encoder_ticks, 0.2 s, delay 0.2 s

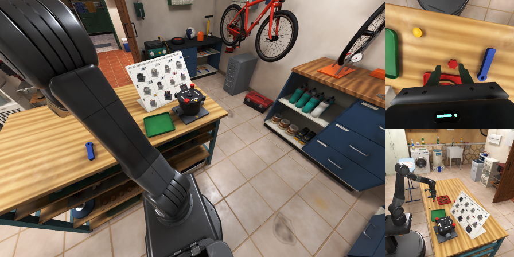R joints -38 29 93 -1 58 15, 453 218 74, 0 -1 -100, -38 92 -1, 44. Torso joints 386. Base. Camera -95 -27 586, 63 -24 -74, -36 -93 0
1621,2373,3105,2042,2714,2220,44,386,0,0,2048

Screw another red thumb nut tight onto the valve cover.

1607,2388,3107,2046,2696,2175,44,386,0,0,2048
